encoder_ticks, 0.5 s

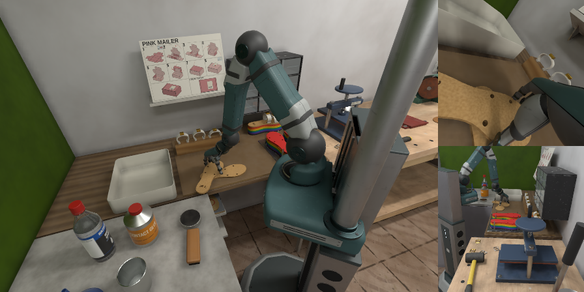R joints 18 31 139 -27 -1, 460 -116 932, -1 -1 -100, 96 -30 -1, 60, tips 15 -6 125, 15 94 126, 7 44 65. Torso joints 731. Base. Camera 62 598 1581, 37 -75 -54, -91 -41 -6
2254,2406,3629,1742,2035,60,15,-6,125,15,94,126,7,44,65,731,0,0,2048

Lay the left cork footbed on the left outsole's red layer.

2254,2365,3638,1771,2035,45,15,11,128,16,80,128,7,44,63,731,0,0,2048
